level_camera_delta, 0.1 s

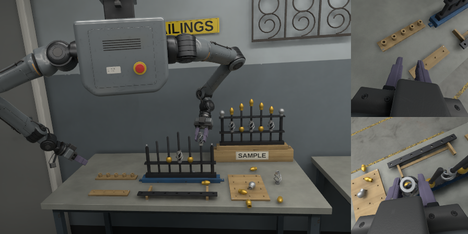R 106 462 1358, -27 71 -65, -93 0 37, 35. L -522 530 1310, 56 70 44, 62 0 -79, 29. Base. Camera 1468, -1 24 97, 100 6 0

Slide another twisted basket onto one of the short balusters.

R499544498500500500465 L500500500 B500500500
